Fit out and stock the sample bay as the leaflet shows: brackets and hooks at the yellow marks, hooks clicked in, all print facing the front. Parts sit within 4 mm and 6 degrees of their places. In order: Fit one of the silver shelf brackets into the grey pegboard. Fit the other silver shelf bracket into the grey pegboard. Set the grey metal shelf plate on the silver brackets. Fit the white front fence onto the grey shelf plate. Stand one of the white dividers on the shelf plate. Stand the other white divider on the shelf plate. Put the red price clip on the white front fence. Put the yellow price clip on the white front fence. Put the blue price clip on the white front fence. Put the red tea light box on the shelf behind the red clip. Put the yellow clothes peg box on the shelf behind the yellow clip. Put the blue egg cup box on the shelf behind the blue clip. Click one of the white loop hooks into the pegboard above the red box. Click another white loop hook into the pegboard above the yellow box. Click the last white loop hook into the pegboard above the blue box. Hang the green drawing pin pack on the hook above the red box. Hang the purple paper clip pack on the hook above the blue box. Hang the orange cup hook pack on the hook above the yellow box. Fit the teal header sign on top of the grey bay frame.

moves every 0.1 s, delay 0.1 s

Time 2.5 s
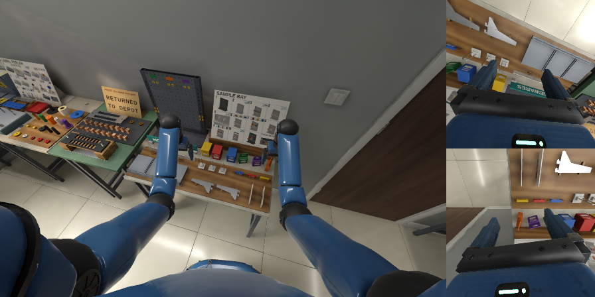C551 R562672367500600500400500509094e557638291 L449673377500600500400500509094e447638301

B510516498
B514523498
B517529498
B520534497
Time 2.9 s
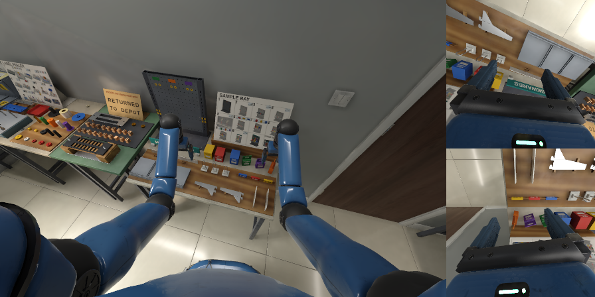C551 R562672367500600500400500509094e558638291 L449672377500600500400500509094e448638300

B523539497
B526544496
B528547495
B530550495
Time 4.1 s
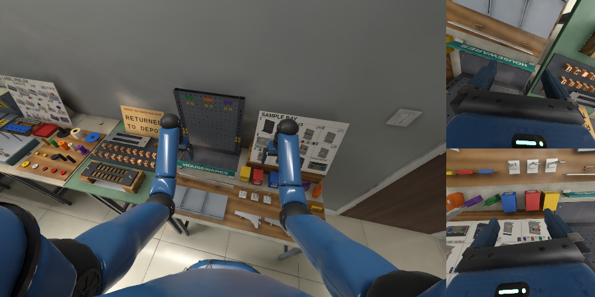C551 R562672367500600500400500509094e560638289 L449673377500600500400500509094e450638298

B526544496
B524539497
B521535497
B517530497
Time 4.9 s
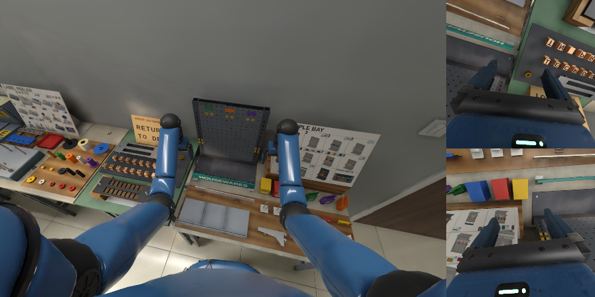C551 R563673367500600500400500509094e558638290 L450673377500600500400500509094e449638300

hold
hold
hold
hold
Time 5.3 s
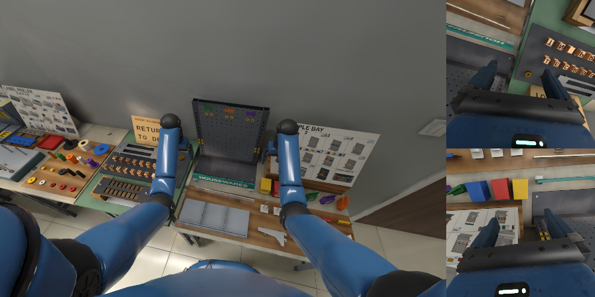C551 R562672367500600500400500509094e556638292 L449672377500600500400500509094e447638301

hold
hold
hold
hold
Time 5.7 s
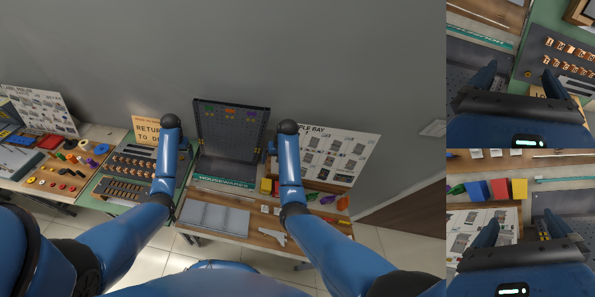C551 R562672367500600500400500509094e557638291 L449673377500600500400500509094e448638300

R502504493500505500460 L514502495502501496460
R502510486500510501460 L528505490505503491460
R502513480500514501460 L539506485506505488460
R502515475500517501500 L546505481507505486500
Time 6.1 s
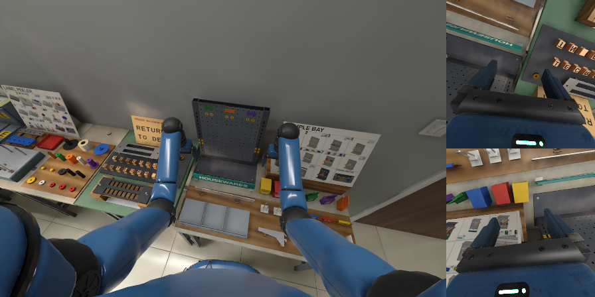C551 R563676363499600500402499520094e557640288 L457674374509600504401508513087e448640297

R503515473500518501500 L549503478507505484460
R503515472500518501460 L549502477507506483460
R502514472500518501473 L550501477506506483467
R502513471499518501500 L549500476506506483500
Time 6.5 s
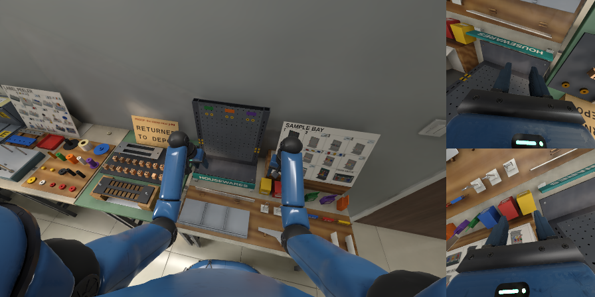C551 R563682351498600501411498546054e557646277 L479676365532594513407529523031e450647284

R502512470499518502500 L549499476506506483500
R502511468499518502500 L549497475505506483500
R502510467499518501500 L548494473505506483500
R502509468499518501500 L547492472506506483500
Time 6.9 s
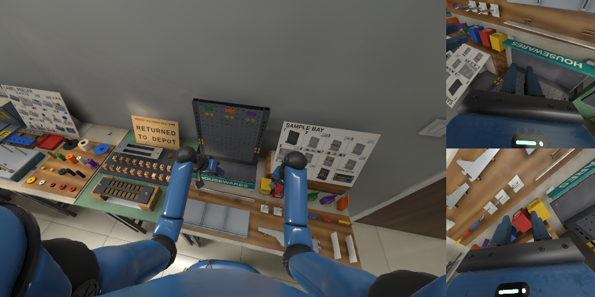C551 R564687339496600500425496566041e557650263 L498675355553583515418546532020e451651271

R501509468499518501500 L546490470506506483500
R500510469498518501500 L543488470505506483500
R499511470498517501500 L534489474504505486500
R498512472499517501500 L525491480503504489500
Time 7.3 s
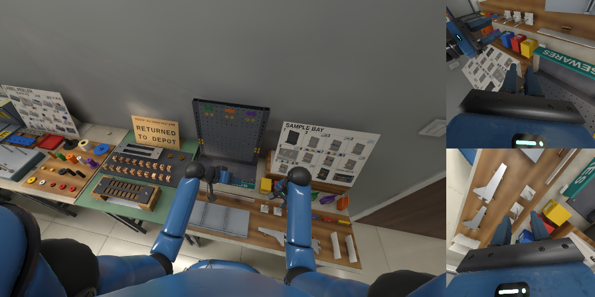C551 R564691326494600500446497584041e555653249 L517671342573566516435562543020e449653260

R497513475499518501500 L513494489
R496515477499518501500 L504498497500501498500
R496517479499518501500
R496519481499518500500
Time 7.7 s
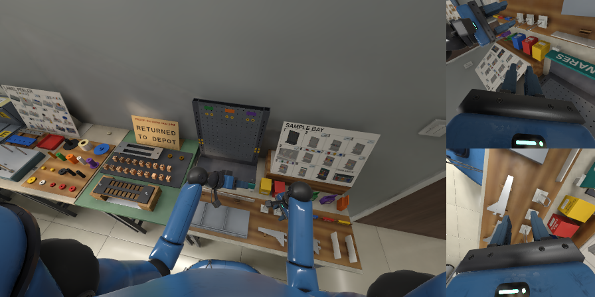C551 R563698313493600501474498597041e553653237 L524668336580558514443567547020e448653256

R495521483499518500500
R494522483499518501500
R494522483499518501500
R495522484500517501500
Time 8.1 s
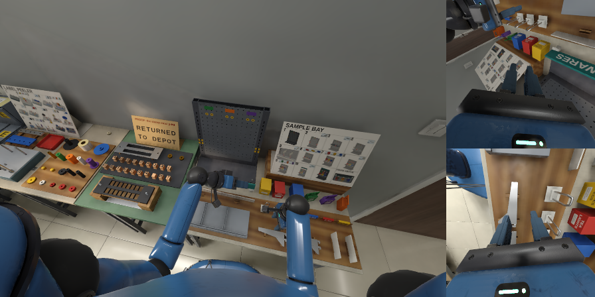C551 R560707305492600501502499600041e551652227 L524669336580558514443567547020e449653256

R496517488500512500500
R497510492499508500500
R498506496500505500500
R499504498500503500500
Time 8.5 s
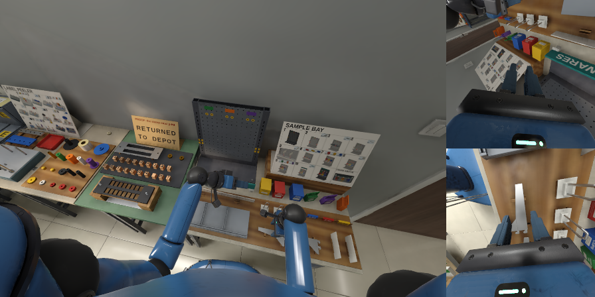C551 R559714301492600502519500598041e551651221 L524668336580558514443567547020e449653256

R499502498
R500501499500501500500
R500501499
hold
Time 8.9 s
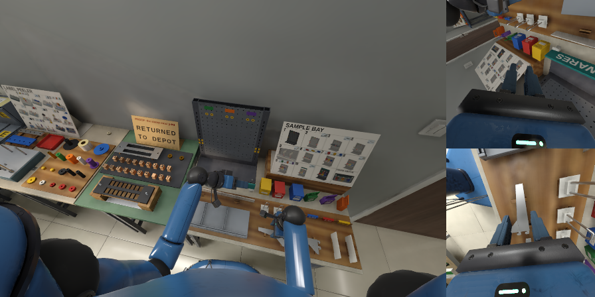C551 R558715300492600502522500598041e550651220 L524669336580558514443567547020e449653256

hold
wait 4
R500509500500500501500
R500519501
R499523501
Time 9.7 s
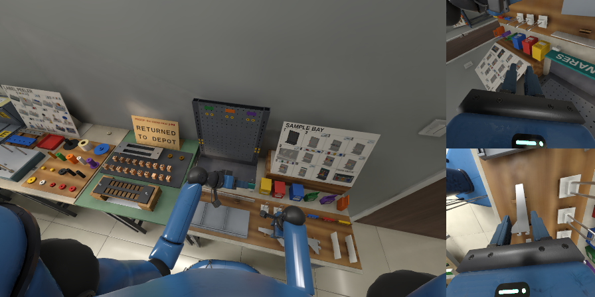C551 R558717300491600502522500598041e550651220 L524668336580558514443567547020e449653256

R499522501
R500518500
R500513500
R500506500
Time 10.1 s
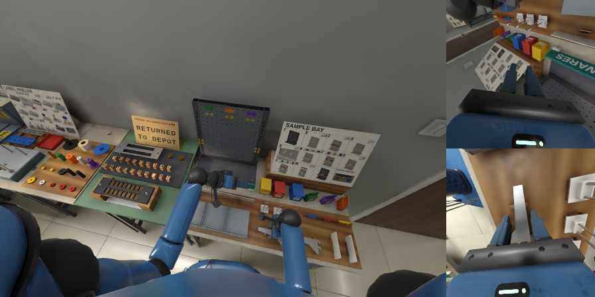C551 R558726300491600502522500598041e551652222 L524669336580558514443567547020e448653256

hold
hold
R500501500
R500504500
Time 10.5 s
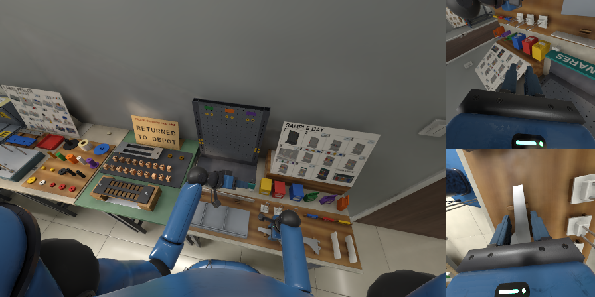C551 R558728300491600502522500598041e551652222 L524668336580558514443567547020e449653256

R500505500
R500503500
R500500500
hold
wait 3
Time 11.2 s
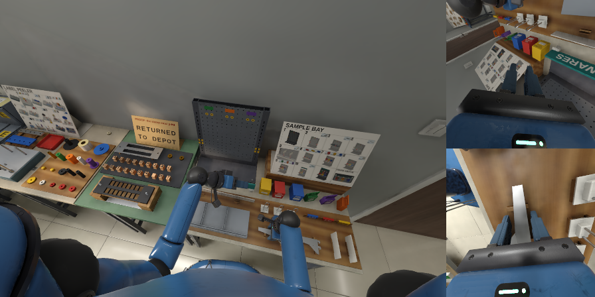C551 R558729300491600502522500598041e551652223 L524669336580558514443567547020e449653256

hold
R500500500500500500460
R500500500500500500460
R500500500500500500460
hold
R500500500500500500472
hold
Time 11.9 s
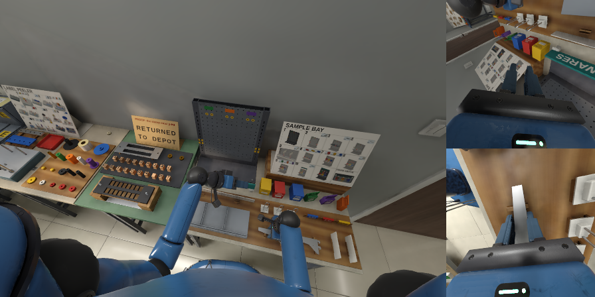C551 R558729300491600502522500598028e551652223 L524669336580558514443567547020e449653256

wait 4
R500490500
R500478501
R500469506502498501500
R499464513505496503500
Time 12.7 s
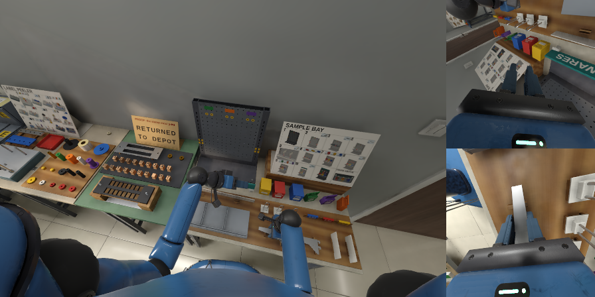C551 R558726300491600502522500598028e551652222 L524669336580558514443567547020e448653256

R499463523508494505500
R499464530511493506500
R498467533512491506500
R498471531513490506500
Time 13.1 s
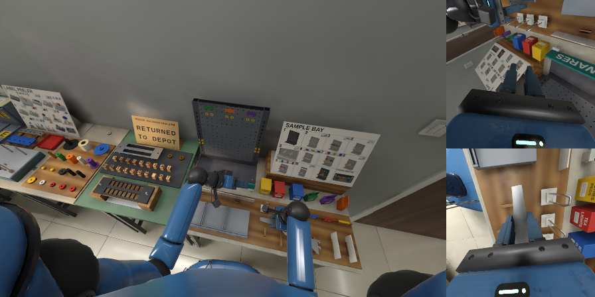C551 R558709310484598513514489598028e550652224 L524668336580558514443567547020e449653256

R496473529513490506500
R493475526512491507500
R489478523512490507500
R486481521512490508500
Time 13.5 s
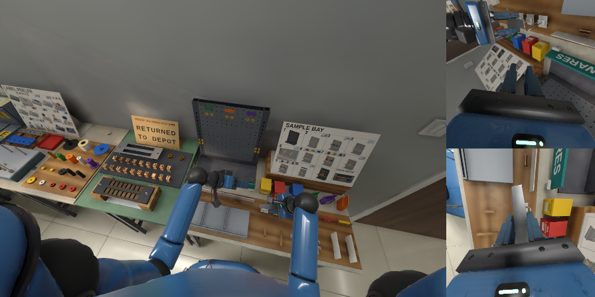C551 R556697323472592528501471596028e551653230 L524669336580558514443567547020e448653256

R484483520511490508500
R483485519510489508500
R482487519510489508500
R482487520511489509500
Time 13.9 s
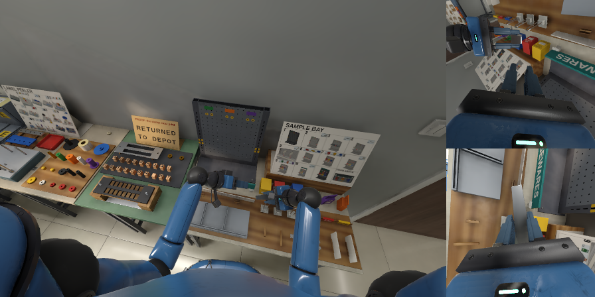C551 R550690331459584536492457590028e552653235 L524668336580558514443567547020e449653256

R483487519511490508500
R486486518510491507500
R489489514508493506500
R493493509505496504500
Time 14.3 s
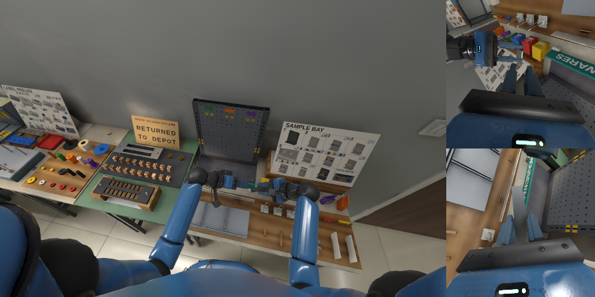C551 R543684339443571541484441579028e554653240 L524669336580558514443567547020e448653256

R496496505503498502500
R498497503502499501500
R498498502502499501500
R499498501
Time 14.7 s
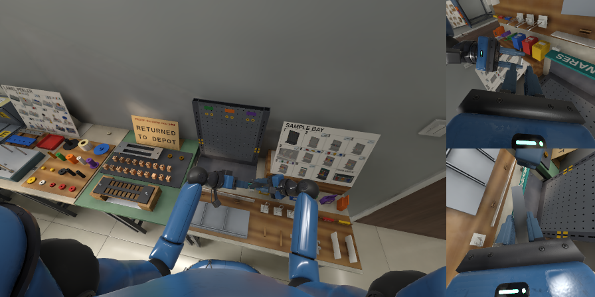C551 R540682343437565542482435574028e554653243 L524669336580558514443567547020e448653256

hold
R500499500
hold
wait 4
L507505501500499500500
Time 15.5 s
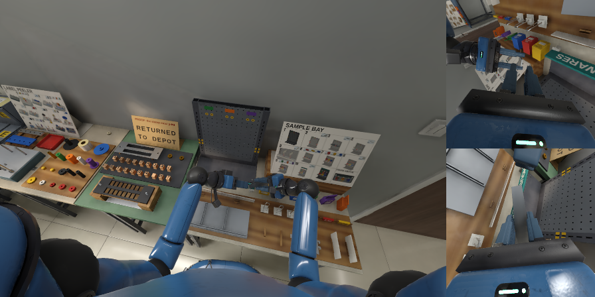C551 R540681344436564543482434573028e554653243 L524669336580558514443567547020e448653256

L514511502
L516512503501499500500
L514511503
L512509502
